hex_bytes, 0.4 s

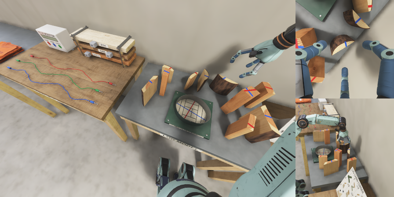R 486 359 435, -13 96 27, 21 -23 95, 88, tips 0 -52 147, 45 26 146, -45 26 146. Base. Camera 1417, 0 83 56, 100 0 0

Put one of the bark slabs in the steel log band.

78D8DF82082F924B62617800800800800800800800800800800800800
